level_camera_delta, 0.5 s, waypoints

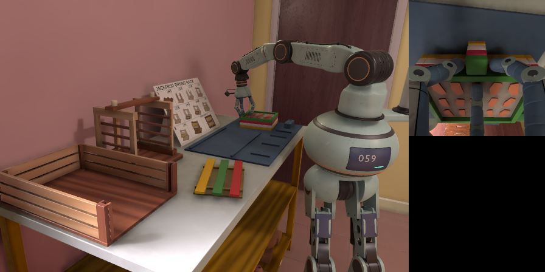R 229 388 1696, 14 99 -6, 78 -7 62, 40, tips 0 -28 147, 24 14 147, -24 14 146. Base. Camera 1253, 0 30 96, 100 -2 0

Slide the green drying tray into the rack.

R500500500500500500486t500505500i497497500m508495500 B500500500
